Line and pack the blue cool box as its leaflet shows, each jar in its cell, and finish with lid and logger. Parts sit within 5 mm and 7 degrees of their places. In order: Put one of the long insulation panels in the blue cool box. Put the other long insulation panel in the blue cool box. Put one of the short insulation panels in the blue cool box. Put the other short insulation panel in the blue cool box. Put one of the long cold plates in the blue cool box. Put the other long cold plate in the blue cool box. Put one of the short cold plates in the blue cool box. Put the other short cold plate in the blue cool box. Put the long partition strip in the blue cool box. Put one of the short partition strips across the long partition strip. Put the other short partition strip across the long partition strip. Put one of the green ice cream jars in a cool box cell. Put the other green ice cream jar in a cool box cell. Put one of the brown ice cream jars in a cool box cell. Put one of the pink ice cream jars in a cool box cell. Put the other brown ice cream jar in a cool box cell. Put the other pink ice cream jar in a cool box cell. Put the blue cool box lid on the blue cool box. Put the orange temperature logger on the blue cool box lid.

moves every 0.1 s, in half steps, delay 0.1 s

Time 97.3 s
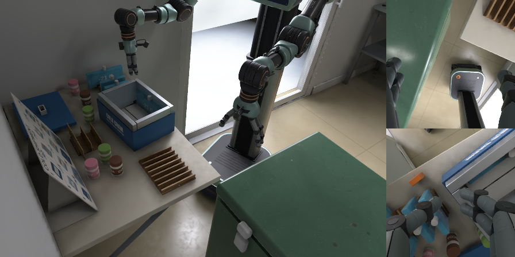C541 R444693565510599492515490402024t500479645i512520647m488520647e493643628 L552680453500600500418500558126t500575645i512426647m488426647e599625518

hold
R502498501
B507505500
B520513500
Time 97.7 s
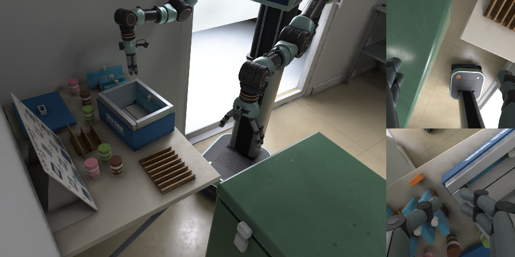C541 R444693564510599492515490402024t500479645i512520647m488520647e493643628 L552681452500600500418500558126t500575645i512426647m488426647e599625518

B534522499
B542528499
B544530499
B540527500
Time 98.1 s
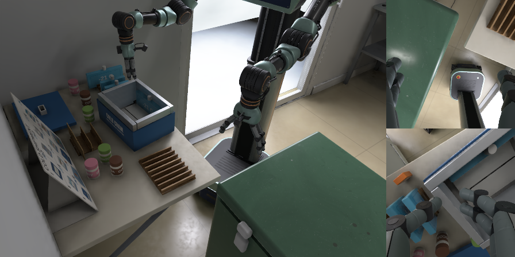C541 R444693551510599491514490402024t500479645i512520647m488520647e492643612 L551680439500600499419501558126t500575645i512426647m488426647e598624503

B531520500
B518512500
hold
hold
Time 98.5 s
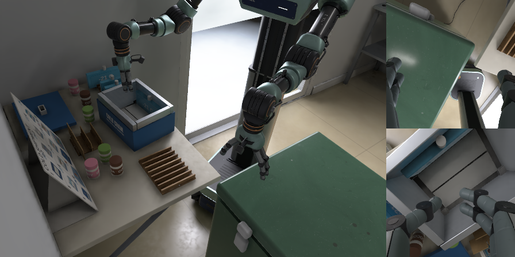C541 R443693531510599493515491401024t500479645i512520647m488520647e492643597 L551682419500600501419500558126t500575645i512426647m488426647e598626487

hold
hold
hold
hold
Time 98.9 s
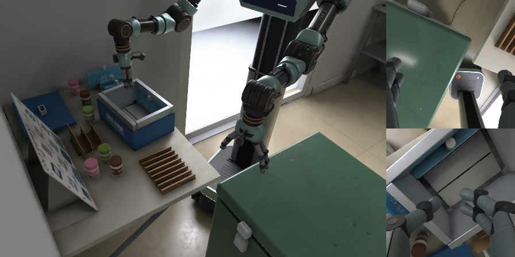C541 R443693536510599491514490402024t500479645i512520647m488520647e492643597 L551680423500600499419500558126t500575645i512426647m488426647e598625487

hold
hold
hold
hold
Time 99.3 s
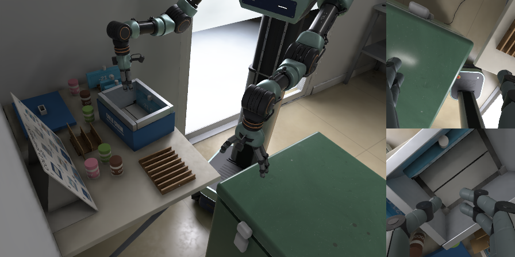C541 R443693533510599492515491402024t500479645i512520647m488520647e492643597 L551681421500600500419500558126t500575645i512426647m488426647e598625487

R488500524501508502500
R471504547501518504500
R454508576501530504500
R444510600501538504500
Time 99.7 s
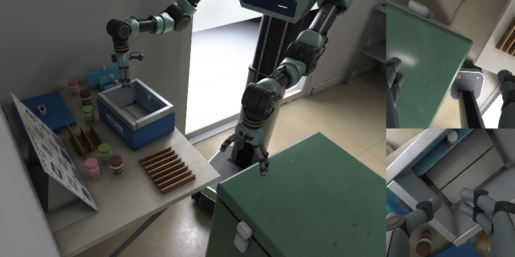C541 R440694539508599492508491401024t500479645i512520647m488520647e490643601 L551681421500600500419500558126t500575645i512426647m488426647e597625487

R437512614502542506500
R439512614502542508500
R439512612502542508500
R438510608503542505500
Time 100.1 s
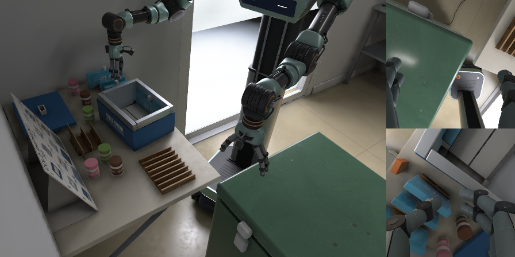C541 R426697561502600491479492402024t500479645i512520647m488520647e485638620 L551680422500600500419500558126t500575645i512426647m488426647e598625487

R438510608503542505500
R438510608504540507500
R438510610506540507500
R443510602505540505500
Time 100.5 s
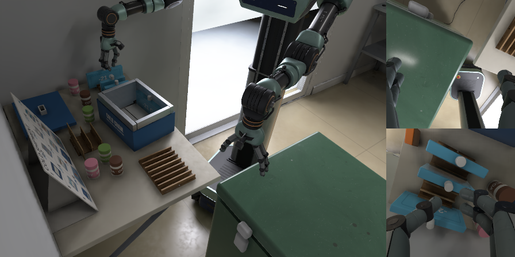C541 R412699584495600494451493413024t500479645i512520647m488520647e480629632 L551681421500600500419500558126t500575645i512426647m488426647e597625487

R455508580505532503500
R472504551503520503500
R488498526
hold
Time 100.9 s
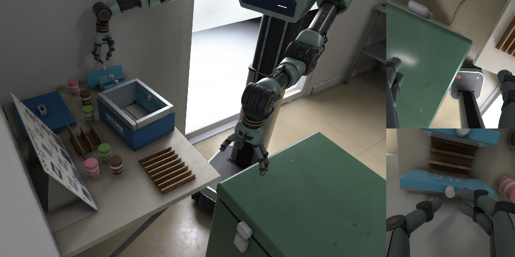C541 R401702601492600498432494427024t500479645i512520647m488520647e477625633 L551680422500600500419500558126t500575645i512426647m488426647e597625487

R504496501
hold
hold
hold
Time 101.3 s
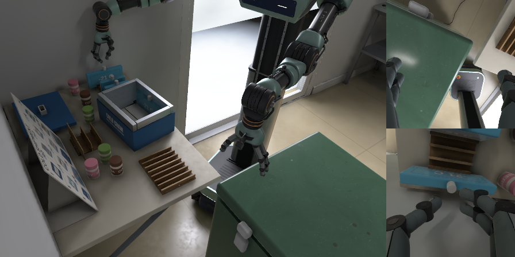C541 R401702602492600499432494427024t500479645i512520647m488520647e477625634 L551680422500600500419500558126t500575645i512426647m488426647e598625487

R504496499
R505496497
hold
hold
hold
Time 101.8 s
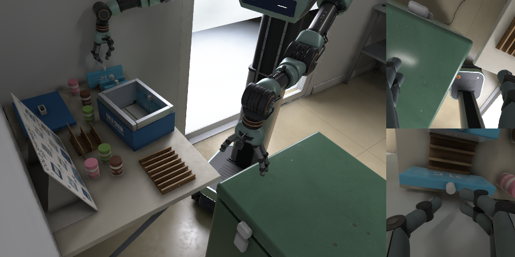C541 R401702602492600499432494427024t500479645i512520647m488520647e477625634 L551681422500600500419500558126t500575645i512426647m488426647e597625487

R502514501500502500500
R502530499
R503534497
R502530499502500499500
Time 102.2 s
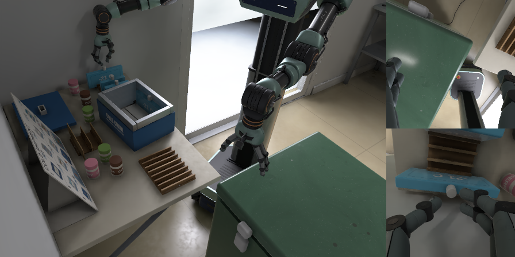C541 R401706602492600499431494428024t500479645i512520647m488520647e478627631 L551680422500600500419500558126t500575645i512426647m488426647e597625487

R504528501
R504524501500500500500t500503501i500495500m500496500
R504516501t500504501i500494500m500495500
R502506501t500504500i500494500m500495500
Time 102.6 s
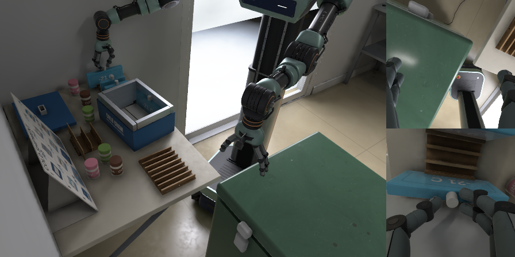C541 R401713601493600499431495428021t500480645i512518647m488519647e478629626 L551681422500600500419500558126t500575645i512426647m488426647e597625487

Rt500506500i500494500m500495500
Rt500506500i500494500m500495500
R504498501i500497500m500495500
Rt500501500i500499499m500495500
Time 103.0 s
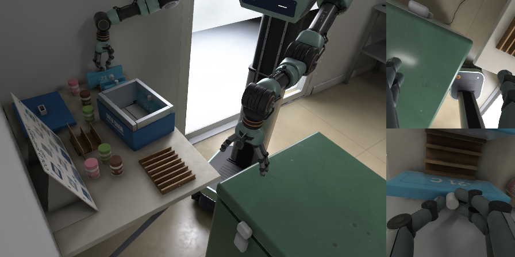C541 R401713601493600499431494428010t500486646i512513648m488513647e477629624 L551681422500600500419500558126t500575645i512426647m488426647e597625487

Rm500497500
Rt500507497i500492497m500496498
Rt500512495i500488496m500492496
Rt500514494i500486495m500491495
R504498501t500511496i500489497m500493497
Ri500490496
R504494501
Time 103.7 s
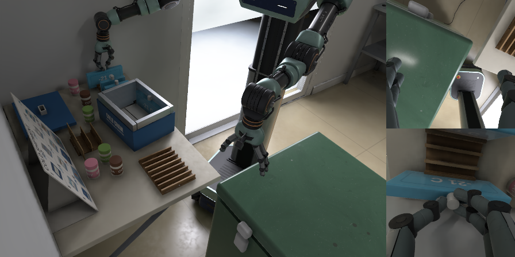C541 R401713602493600499431495428006t500488645i512512647m488510646e478629625 L551680422500600500419500558126t500575645i512426647m488426647e597625487

R502474501i500489496
R502446501
R502412499t500512495i500488496m500492497
R507390496t500513494i500487495m500491496
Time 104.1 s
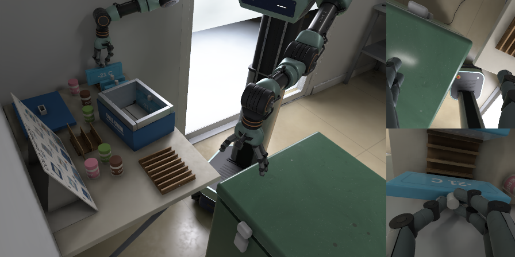C541 R401707602493600500431495428006t500488646i512512647m488510646e478628629 L550681422500600500419500558126t500575645i512426647m488426647e597625487

R514384482t500515493i500486494m500490496
R520392466500496500500
R525414448500476500500
R529434436500456500500
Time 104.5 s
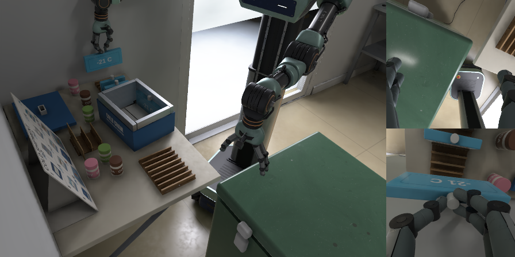C541 R403684596492600500434494425005t500488645i512512647m488510646e476619639 L551680422500600500419500558126t500575645i512426647m488426647e598625487

R535456422501446502500
R541466412502442501500
R544478403502440501500
R544486401501444502500
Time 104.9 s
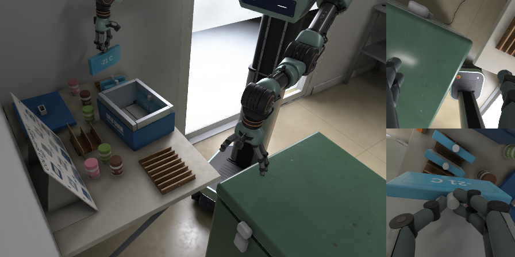C541 R410676579492600498469495405005t500488645i512512647m488510646e475621635 L551680422500600500419500558126t500575645i512426647m488426647e597625487

R547490398499444504500
R547490398499444504500
R547488396501442502500
R545488399501444502500
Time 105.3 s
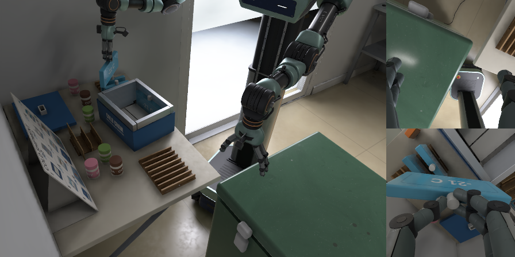C541 R420675557491599494511495401005t500488645i512512647m488510646e479632619 L551681422500600500419500558126t500575645i512426647m488426647e598625487

R546490401499444504500
R546490401499444504500
R546490401499450502500
R545494399499454502500
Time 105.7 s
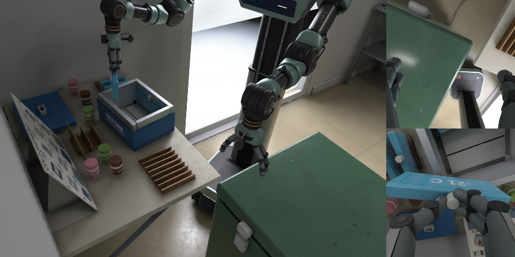C541 R429673535493599491550496414005t500488645i512512647m488510646e484637600 L551681422500600500419500558126t500575645i512426647m488426647e598625487

R543500406499452502500
R540506417497450503500
R527512445497462503500
R514516476499476502500
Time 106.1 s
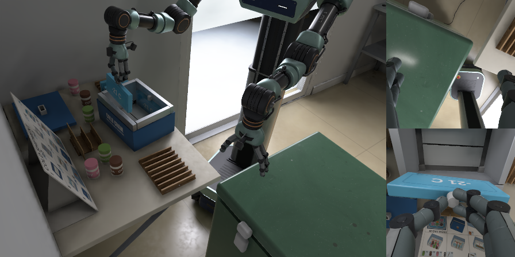C541 R437675515495599487577496436005t500489645i512511647m488510646e491638582 L551681421500600500419500558126t500575645i512426647m488426647e598625487

R506510492
R502500501500496500500
hold
hold
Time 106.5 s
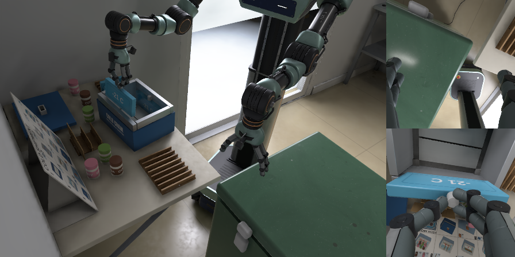C541 R438677513496599487582496442005t500489645i512511647m488510646e493637579 L551681422500600500419500558126t500575645i512426647m488426647e598625487

hold
hold
R503496503
R503496505
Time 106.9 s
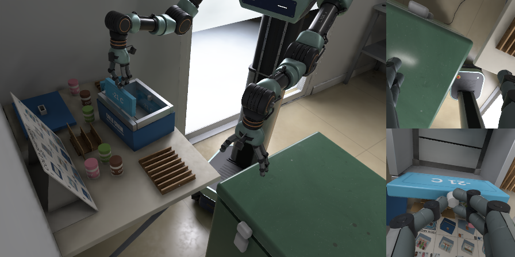C541 R438677513496599487582496442005t500489645i512511647m488510646e492637579 L551681421500600500419500558126t500575645i512426647m488426647e598625487

hold
hold
hold
R502510501501504498500
R502526501501506498500
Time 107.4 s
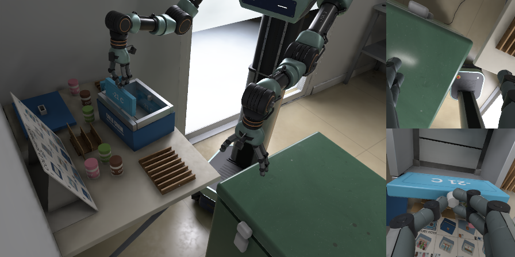C541 R438677514496599487582496442005t500489645i512511647m488510646e493638580 L551681421500600500419500558126t500575645i512426647m488426647e598625487

R502544501501504498500
R502560501
R502568499
R500566500
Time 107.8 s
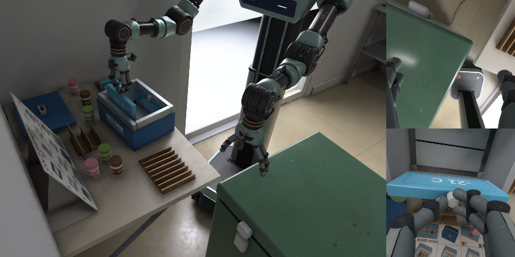C541 R438687513497599489580495440005t500489645i512511647m488510646e493638579 L551681421500600500419500558126t500575645i512426647m488426647e598625487

R500554500
R500538500
R502528499
R502524501
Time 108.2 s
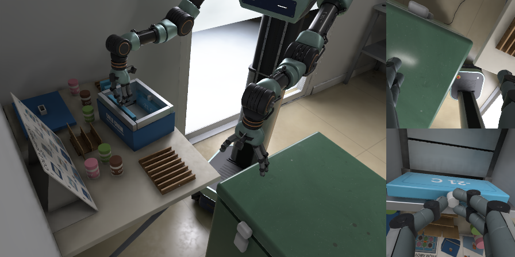C541 R437700513497599489580495440005t500489645i512511647m488510646e494638578 L551681421500600500419500558126t500575645i512426647m488426647e598625487

R502520501
R502514501
R505510503
R505508503
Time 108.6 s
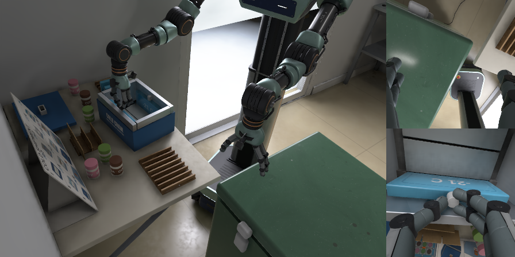C541 R437705513497599489580495440005t500489645i512511647m488510646e495638577 L551681421500600500419500558126t500575645i512426647m488426647e598625487

R503504503
hold
hold
R502498501t500511495i500491496m500492496
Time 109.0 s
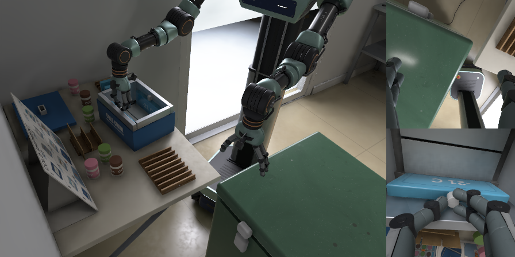C541 R437707513497599489580495440005t500489645i512511647m488510646e495638577 L551681421500600500419500558126t500575645i512426647m488426647e598625487

Rt500504499i500497499m500497499
Rt500499500i500501500m500501500
R505492503t500498500i500502500m500502500
R505470503t500497500i500503500m500503500
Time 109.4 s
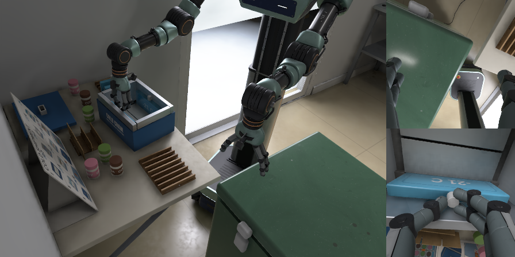C541 R437707513497599488580495440006t500488646i512512647m488511647e495637577 L551681422500600500419500558126t500575645i512426647m488426647e598625487

R502448506500504500500t500496500i500504500m500504500
R497440521502516499500t500493500i500508500m500508500
R495444535502532499500i500506500
R493460543501548498500m500505500
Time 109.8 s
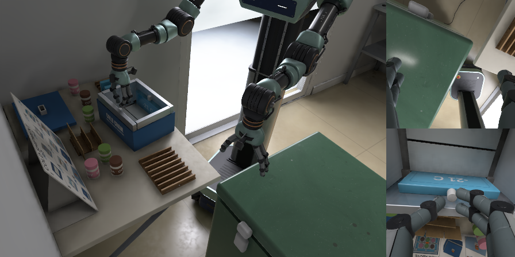C541 R437699514496599489577496436015t500483646i512516647m488515647e494639579 L551681421500600500419500558126t500575645i512426647m488426647e598625487

R491480544503558495500m500502500
R488490549503562495500
R488496555503564495500
R486502564501566496500
